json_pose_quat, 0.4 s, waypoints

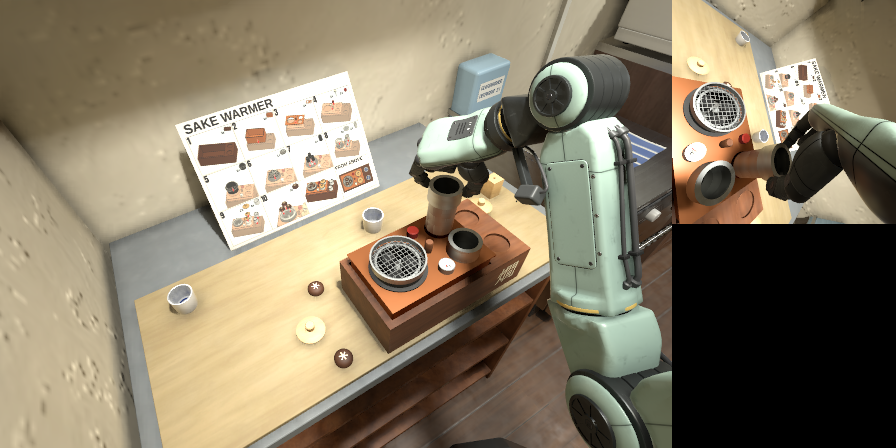R 177 -487 236, -22 -33 -92, 84 -54 -1, 33, tips 20 20 149, 20 90 150, 8 54 76, -13 51 68. Base. Camera 391 -29 651, -3 -69 -72, -99 11 -7
{"arm": {"position": [0.177, -0.487, 0.236], "rotation": [0.095, 0.858, 0.472, -0.180], "gripper": 0.033, "thumb": [0.020, 0.020, 0.149], "index": [0.020, 0.090, 0.150], "middle": [0.008, 0.054, 0.076], "ring": [-0.013, 0.051, 0.068]}, "base": [0.000, 0.000, 0.000]}

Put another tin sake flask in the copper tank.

{"arm": {"position": [0.177, -0.487, 0.227], "rotation": [0.112, 0.815, 0.542, -0.170], "gripper": 0.017, "thumb": [0.022, 0.045, 0.144], "index": [0.024, 0.063, 0.144], "middle": [0.008, 0.053, 0.076]}}
